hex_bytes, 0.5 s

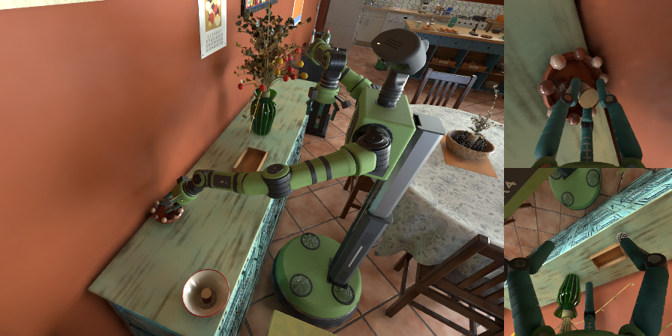R 299 487 873, 0 100 0, -34 0 -94, 102. L -284 783 652, -68 73 4, -73 -68 7, 30. Camera 830, 5 65 76, 100 -7 0

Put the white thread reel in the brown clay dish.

8008008008008008000028007DF82C8008008008F2
